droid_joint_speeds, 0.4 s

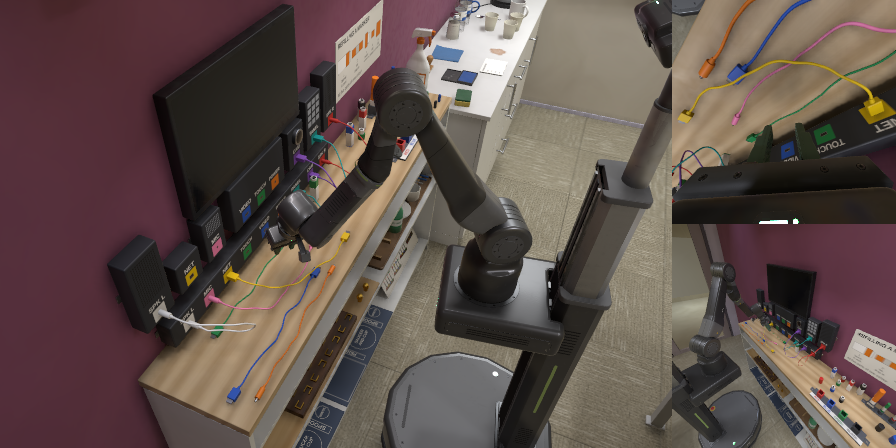R joints -18 43 101 -47 32 104, 590 37 95, 31 -31 -90, 72 69 1, 32. Torso joints 523. Base. Camera 202 1004 1113, 18 -72 -67, -97 -25 0

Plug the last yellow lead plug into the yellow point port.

[0.13, -0.06, 0.11, 0.14, 0.20, 0.43, 0.71, 0.000, 0.000, 0.000, 0.000]
